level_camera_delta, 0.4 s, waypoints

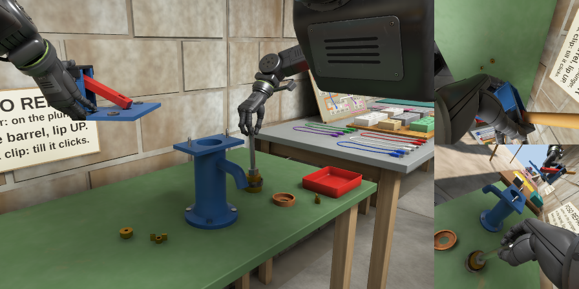R 102 230 949, 1 100 1, -77 1 -64, 11, tips 14 30 103, 19 50 103, 5 58 104, -8 34 49, -19 33 44. L -281 66 665, 15 7 99, -10 -99 8, 81, tips 13 10 103, 19 -95 102, 4 -94 105, -10 -96 100, -24 -82 89. Base. Camera 414, -1 27 96, 100 2 0

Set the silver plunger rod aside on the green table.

R502498499501591502501t500499500i500501500m500497500r500501500l500500500 L503495499500500498497t503457500i497547504m500532500r500523505 B500500500
